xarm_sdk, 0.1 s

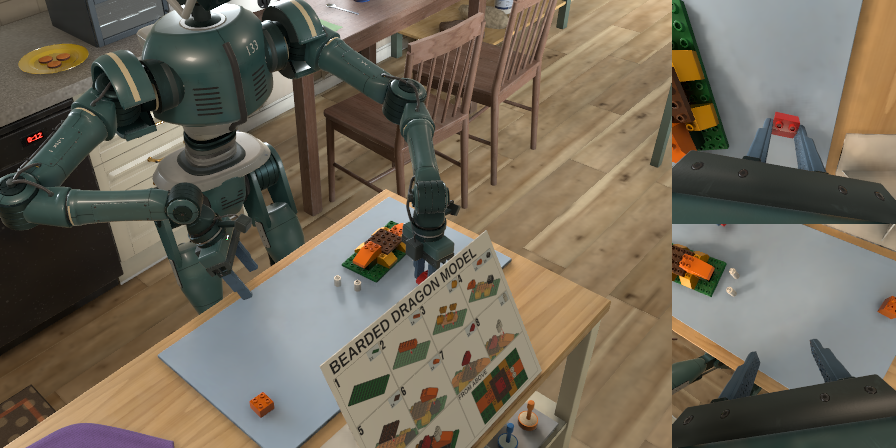R 443 -182 122, 28 35 -89, 78 -63 0, 71. L 597 150 44, 0 -1 -100, 100 -3 0, 30. Base. Camera 1428 -638 1088, -65 44 -62, 59 81 -4
right.set_servo_cartesian([442.7, -182.2, 122.0, -179.7, -26.8, 50.8])
right.set_gripper_position(546)
left.set_servo_cartesian([596.6, 149.6, 43.9, 180.0, 0.7, 88.2])
left.set_gripper_position(234)
base.move(0.0, 0.0, 0.0)

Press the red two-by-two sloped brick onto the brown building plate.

right.set_servo_cartesian([442.7, -182.2, 121.9, -179.7, -26.8, 50.8])
left.set_servo_cartesian([592.0, 150.1, 54.0, 180.0, 0.7, 79.0])
left.set_gripper_position(0)
